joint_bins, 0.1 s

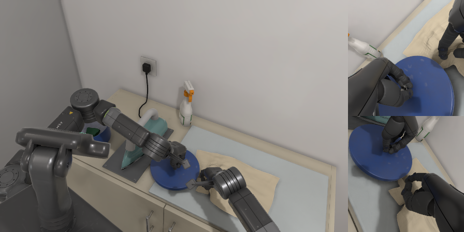R joints 106 60 -91 121 -100 60 -155, 473 -173 39, -3 -3 -100, 77 64 -4, 0, tips 33 78 94, 29 109 121, 5 40 64, -10 38 59, -22 37 55. L joints 107 17 -93 109 59 -88 94, 495 -18 37, 0 0 -100, -100 0 0, 4, tips 15 -38 124, 21 -52 125, 3 -63 125, -12 -52 121, -27 -54 109. Torso joints 173. Camera -12 -327 836, 62 41 -68, 58 -81 4

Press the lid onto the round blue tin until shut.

127 127 128 128 127 128 129 0 128 128 128 128 128 128 128 128 128 128 128 128 128 128 128 128 128 128 128 128 128 128 0 128 128 128 128 128 128 128 128 128 128 128 128 128 128 128 128
